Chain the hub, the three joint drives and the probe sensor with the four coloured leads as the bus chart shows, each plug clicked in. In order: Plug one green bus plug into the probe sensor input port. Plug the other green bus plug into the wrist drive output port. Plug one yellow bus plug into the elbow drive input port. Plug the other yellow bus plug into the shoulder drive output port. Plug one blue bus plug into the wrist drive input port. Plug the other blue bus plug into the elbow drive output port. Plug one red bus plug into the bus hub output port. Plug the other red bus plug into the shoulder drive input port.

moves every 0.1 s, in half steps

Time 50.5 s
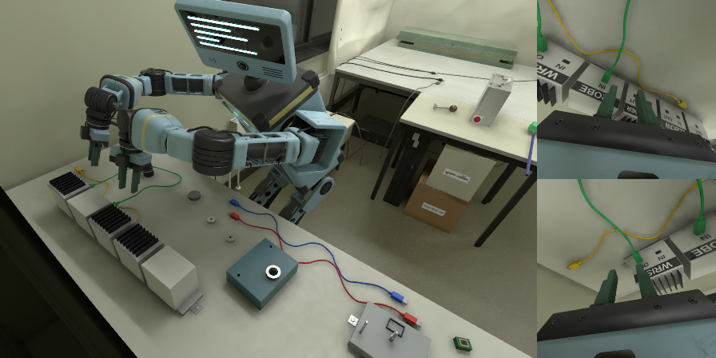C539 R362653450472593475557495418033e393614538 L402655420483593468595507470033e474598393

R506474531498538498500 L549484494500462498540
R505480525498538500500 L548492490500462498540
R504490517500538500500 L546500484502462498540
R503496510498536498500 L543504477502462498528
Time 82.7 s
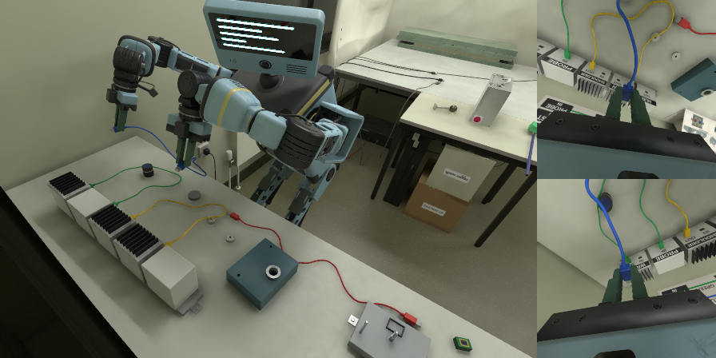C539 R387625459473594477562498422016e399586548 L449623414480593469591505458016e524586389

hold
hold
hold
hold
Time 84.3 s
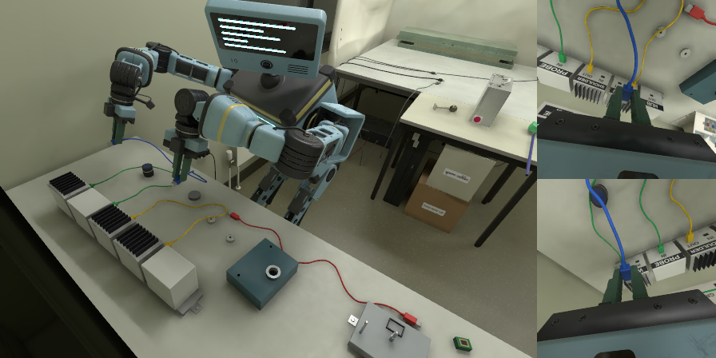C539 R384637452475594475568498427016e398591544 L445635408479593471588505453016e524592387

R472590454500484500500 L467588457500514500500
R472592454498484502500e494538467 L465592457500514500500
R472590454498484502500 L465592457500514502500
R473584458500484502500 L469586460500514502500
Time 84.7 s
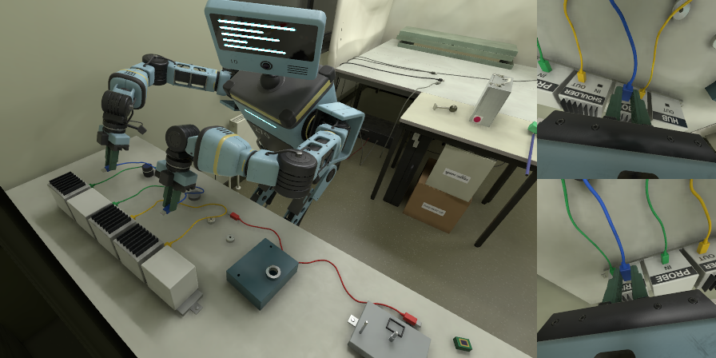C539 R378657442478594472577498436016e397600536 L437655399476593474582506443016e523604385

R477576463500488500500 L472576464500510502500e492536499
R481562473498492500500 L479562473500506500500
R486548482 L486546482
R493532489 L491530491
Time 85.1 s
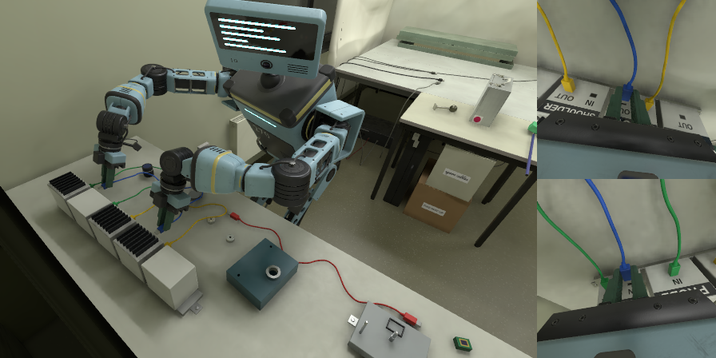C539 R374670437480593470580498440016e397608529 L433668393475593475580506440016e522611385

R497516494 L495516493
R498506498 L498508498
L500502500
hold
hold
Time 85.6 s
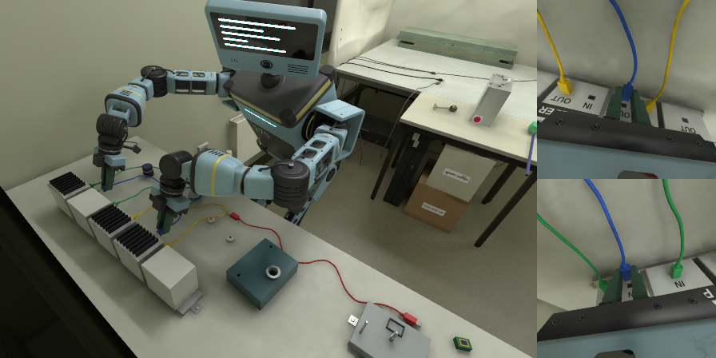C539 R374671436480593470580498440016e397609528 L433669393474593475580506440016e521613385

R500500500
hold
R502494498
R503488496
R503490496
R502494500
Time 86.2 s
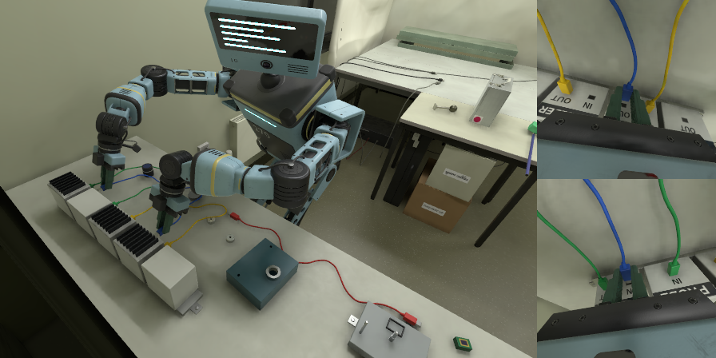C539 R374669436480593470580498440016e397608528 L433669393474593475580506440016e521613385

hold
hold
hold
R496506497502500500500 L498502498500502500500
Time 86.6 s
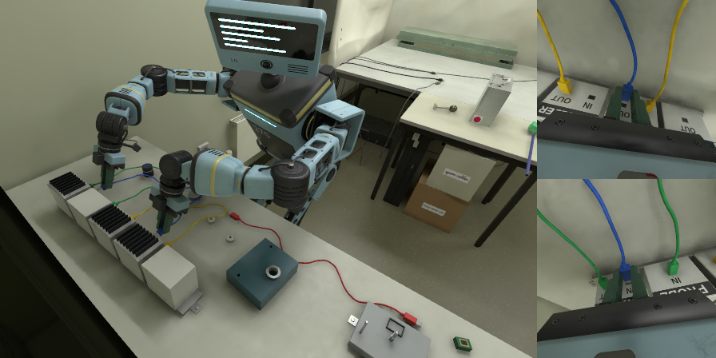C539 R374669436480593470580498440016e397608528 L433669393474593475580506440016e521613385

R493512495502498500500 L499504494
R491514495 L499504492
R490510497 L497504494
R493508495 L497504496
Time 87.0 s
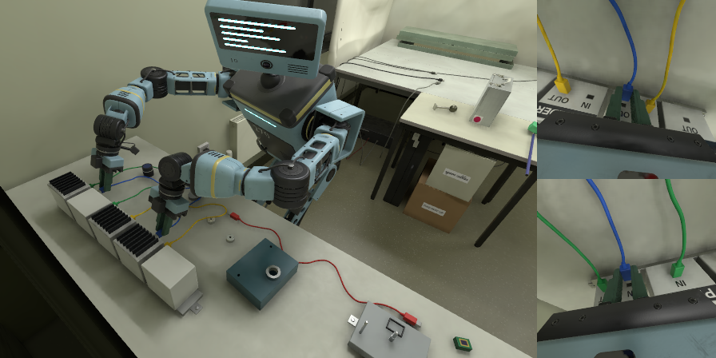C539 R372671435480594471580498440016e398610526 L432670391474593475580506440016e521613385

R493506495500498500500 L497504496
R493504493 L497502494
R493504493 L497500494
R495502491500500502500 L495500493500500502500
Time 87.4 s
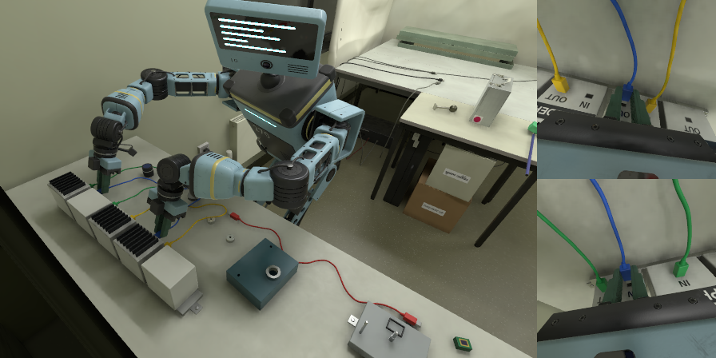C539 R371673434481594471581498441016e398611525 L431670390474593475580506440016e521613385

R493500489 L493500491
R490500487 L490500487
R488500484 L488500484
R486500482 L488500482498500500500
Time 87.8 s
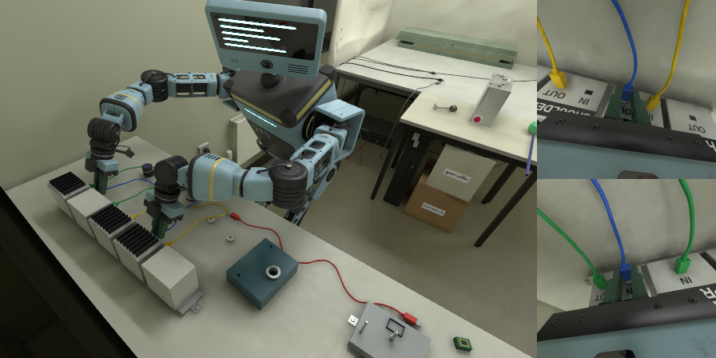C539 R369672432480594471581499441016e399611521 L430670388474593475580506440016e520614386

R485502478498500502500 L485500478498500502500
R485502480496500503500 L485502478496500503500
R483502478493500505500 L483502478493500507500
R486504482491500507500 L486502482491500507500
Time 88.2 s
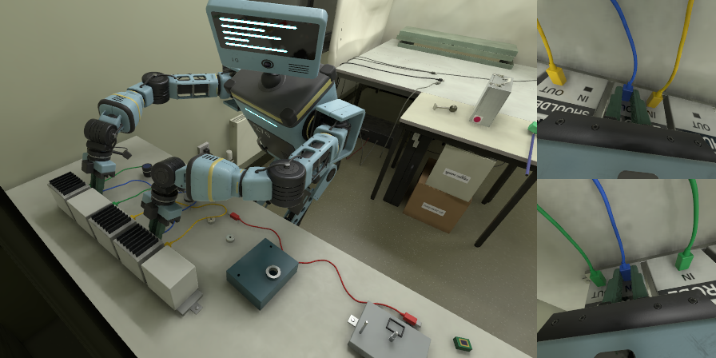C539 R368672430480593471581499441016e400612518 L428670386473593474579506439016e519614386

R488504484487500508500 L488502484491500509500
R493502491494500503500 L491502491495500505500
R499500496500500498500 L496500497502500500500
R500500498502500498500 L500500500504500499500
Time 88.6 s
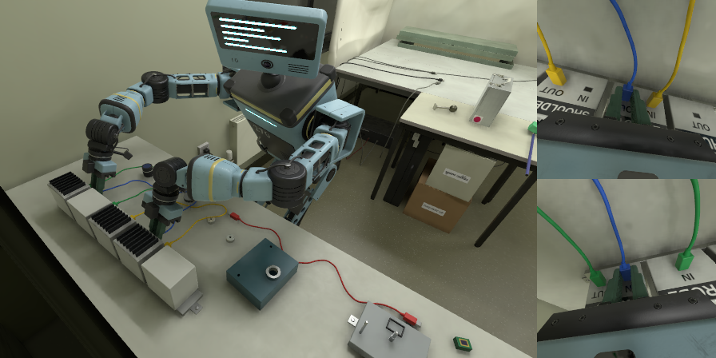C539 R368673430479593469581499441016e399612520 L428670386473592473579506439016e520614386

R502500500502500498500 L500500500502500498500
L500500500
hold
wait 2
R497502494
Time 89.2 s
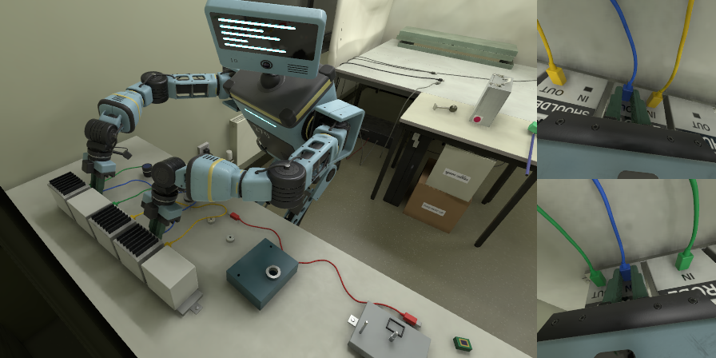C539 R368672430479593470581499441016e400612520 L428670386473593474579506439016e519614386

R493502489498500500500
R488502484496500503500
R486502482493500505500
R486504482489500507500
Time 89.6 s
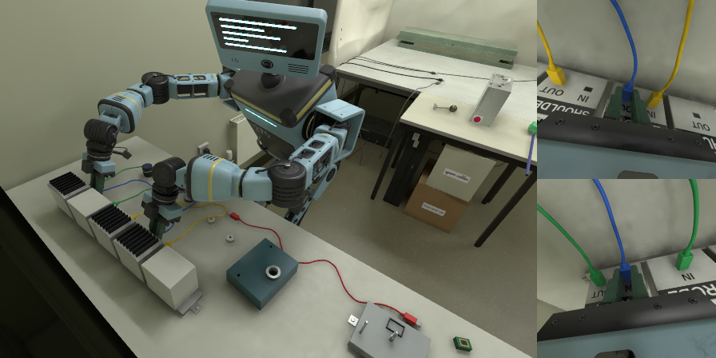C539 R368672430480593471581499441016e400612519 L428670386473593474579506439016e519614386

R486504482487500508500
R491502489493502505500
R497500496500502500500
R500500498502500498500
